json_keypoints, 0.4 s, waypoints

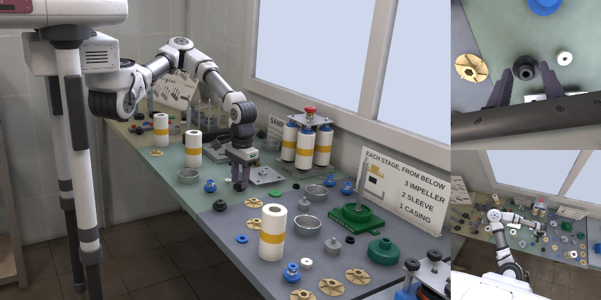R 586 -136 33, 0 0 -100, -9 100 0, 41. Base. Camera -38 -1109 588, 47 80 -36, 87 -49 4
{"arm": {"points": [585.8, -135.9, 153.1, 588.7, -166.8, 33.3, 583.4, -106.0, 33.0]}, "base": [0.0, 0.0, 0.000]}

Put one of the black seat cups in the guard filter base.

{"arm": {"points": [585.7, -135.8, 153.2, 587.9, -157.3, 33.3, 584.3, -115.4, 33.1]}, "base": [-0.1, 0.2, 0.000]}
